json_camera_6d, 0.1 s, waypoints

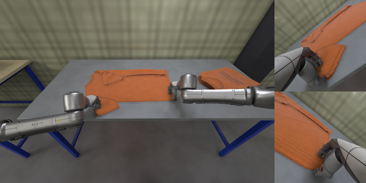R 241 28 782, 0 73 69, 0 -69 73, 42, tips 14 22 134, 25 80 135, 7 79 135, -11 80 131. L -248 116 686, 0 72 69, 0 69 -72, 41, tips 14 -22 134, 25 -79 136, 7 -79 135, -11 -80 132. Base. Head 0 42. Camera 1364, 0 -74 -67
{"right": {"position": [0.241, 0.028, 0.782], "rotation": [-1.000, 0.001, 0.000, -0.001, -0.687, 0.726], "gripper": 0.042, "thumb": [0.014, 0.022, 0.134], "index": [0.025, 0.080, 0.135], "middle": [0.007, 0.079, 0.135], "ring": [-0.011, 0.080, 0.131]}, "left": {"position": [-0.248, 0.116, 0.686], "rotation": [1.000, -0.002, 0.004, 0.004, 0.690, -0.723], "gripper": 0.041, "thumb": [0.014, -0.022, 0.134], "index": [0.025, -0.079, 0.136], "middle": [0.007, -0.079, 0.135], "ring": [-0.011, -0.080, 0.132]}, "base": [0.000, 0.000, 0.000], "head": [0.000, 0.735]}

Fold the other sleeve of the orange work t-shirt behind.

{"right": {"position": [0.241, 0.028, 0.784], "rotation": [-1.000, -0.001, -0.002, -0.001, -0.683, 0.730], "gripper": 0.034, "thumb": [0.015, 0.028, 0.134], "index": [0.025, 0.075, 0.135], "middle": [0.007, 0.075, 0.136], "ring": [-0.011, 0.075, 0.131]}, "left": {"position": [-0.248, 0.116, 0.687], "rotation": [1.000, -0.002, 0.004, 0.005, 0.689, -0.725], "gripper": 0.034, "thumb": [0.015, -0.027, 0.134], "index": [0.025, -0.073, 0.136], "middle": [0.007, -0.074, 0.135], "ring": [-0.011, -0.075, 0.132]}, "base": [-0.001, 0.000, 0.000], "head": [-0.006, 0.732]}
